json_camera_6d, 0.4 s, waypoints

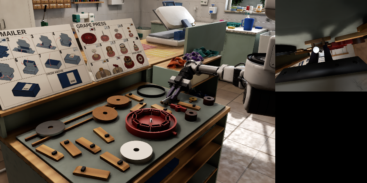R 167 30 1257, -56 72 -41, 77 25 -59, 17. Base. Camera 1412, 2 -93 -37
{"arm": {"position": [0.167, 0.030, 1.257], "rotation": [0.319, 0.643, 0.696, 0.768, 0.255, -0.587], "gripper": 0.017}, "base": [0.000, 0.000, 0.000]}

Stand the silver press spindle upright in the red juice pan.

{"arm": {"position": [0.153, 0.009, 1.198], "rotation": [0.214, 0.368, 0.905, 0.947, 0.148, -0.284], "gripper": 0.000}, "base": [0.000, 0.000, 0.000]}
